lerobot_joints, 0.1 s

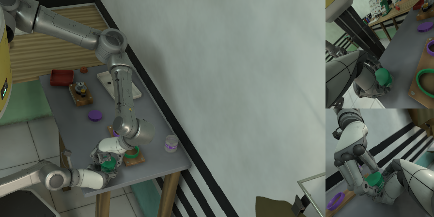R joints -18 11 -34 111 -25 -23 100, 475 -70 824, 44 77 -45, 87 -50 0, 30, tips 13 16 134, 15 76 135, 7 49 68, -11 47 60. L joints 77 12 -87 80 113 -88 -113, 472 -65 859, 0 0 -100, 98 -21 0, 52, tips 13 -15 134, 26 -84 136, 6 -83 135, -11 -46 60. Torso joints 788. Camera 455 -1177 2162, 12 73 -67, 99 -6 12
{"right_j1.pos": -18.3, "right_j2.pos": 11.3, "right_j3.pos": -33.8, "right_j4.pos": 111.0, "right_j5.pos": -24.6, "right_j6.pos": -23.3, "right_j7.pos": 99.5, "right_grip.pos": 29, "right_thumb_x.pos": 12.9, "right_thumb_y.pos": 16.2, "right_thumb_z.pos": 134.0, "right_index_x.pos": 15.4, "right_index_y.pos": 76.2, "right_index_z.pos": 135.4, "right_middle_x.pos": 7.3, "right_middle_y.pos": 48.5, "right_middle_z.pos": 67.8, "right_ring_x.pos": -11.5, "right_ring_y.pos": 46.7, "right_ring_z.pos": 60.3, "left_j1.pos": 76.8, "left_j2.pos": 11.8, "left_j3.pos": -86.6, "left_j4.pos": 80.1, "left_j5.pos": 113.1, "left_j6.pos": -88.2, "left_j7.pos": -112.7, "left_grip.pos": 50, "left_thumb_x.pos": 12.8, "left_thumb_y.pos": -15.2, "left_thumb_z.pos": 134.0, "left_index_x.pos": 25.5, "left_index_y.pos": -84.3, "left_index_z.pos": 135.5, "left_middle_x.pos": 6.2, "left_middle_y.pos": -83.1, "left_middle_z.pos": 135.2, "left_ring_x.pos": -10.7, "left_ring_y.pos": -46.4, "left_ring_z.pos": 60.1, "t1.pos": 787.8}

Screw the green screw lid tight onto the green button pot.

{"right_j1.pos": -18.4, "right_j2.pos": 11.6, "right_j3.pos": -33.8, "right_j4.pos": 111.1, "right_j5.pos": -24.4, "right_j6.pos": -23.3, "right_j7.pos": 99.5, "right_grip.pos": 15, "right_thumb_x.pos": 12.9, "right_thumb_y.pos": 47.0, "right_thumb_z.pos": 127.0, "right_index_x.pos": 20.4, "right_index_y.pos": 48.0, "right_index_z.pos": 126.4, "right_middle_x.pos": 7.3, "right_middle_y.pos": 47.8, "right_middle_z.pos": 68.4, "right_ring_x.pos": -11.5, "right_ring_y.pos": 46.8, "right_ring_z.pos": 60.3, "left_j1.pos": 76.8, "left_j2.pos": 11.9, "left_j3.pos": -86.7, "left_j4.pos": 80.1, "left_j5.pos": 112.9, "left_j6.pos": -88.2, "left_j7.pos": -112.8, "left_grip.pos": 52, "left_thumb_x.pos": 12.8, "left_thumb_y.pos": -14.2, "left_thumb_z.pos": 134.0, "left_index_x.pos": 25.5, "left_index_y.pos": -86.3, "left_index_z.pos": 135.5, "left_middle_x.pos": 6.3, "left_middle_y.pos": -84.1, "left_middle_z.pos": 135.2, "left_ring_x.pos": -10.7, "left_ring_y.pos": -45.6, "left_ring_z.pos": 60.8, "t1.pos": 787.7}
